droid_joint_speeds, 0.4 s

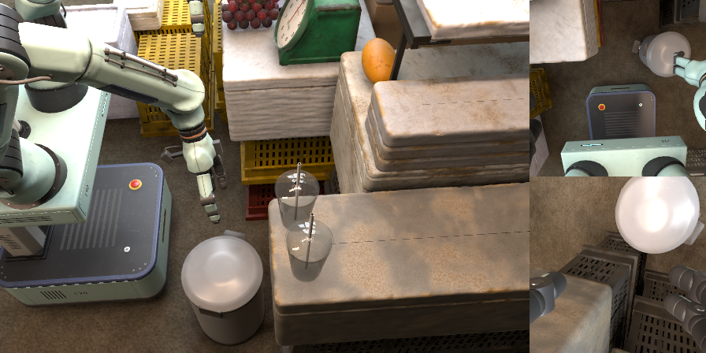R joints -11 25 0 122 -73 57 -52, 527 -264 739, 16 -32 -94, 0 95 -32, 99, tips 0 -62 177, 15 59 178, -15 59 178. L joints -45 33 -13 54 -57 131 74, 532 1 1098, 0 0 -100, 0 -100 0, 152, tips 0 92 177, 15 -91 178, -15 -91 178. Torso joints 292. Camera 632 -864 1649, 2 58 -81, 100 -6 -2

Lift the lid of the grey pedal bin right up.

[-0.34, 0.65, -0.15, 0.07, -0.65, -0.12, 1.12, 0.33, 0.000, 0.000, 0.000, 0.000, 0.000, 0.000, 0.000, 0.000, 0.000, 0.00, 0.00, 0.00, 0.00, 0.00, 0.00, 0.00, 0.00, 0.000, 0.000, 0.000, 0.000, 0.000, 0.000, 0.000, 0.000, 0.000, 0.000]
